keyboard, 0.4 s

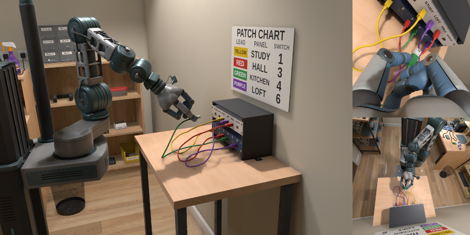R 45 367 1162, 70 72 6, 22 -13 -97, 8, tips 0 -12 157, -15 0 129, 0 14 159, 23 0 97. Base. Camera 1372, -1 30 95, 100 4 0

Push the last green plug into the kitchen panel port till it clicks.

> d12 f1 w66 k1 q3 x8
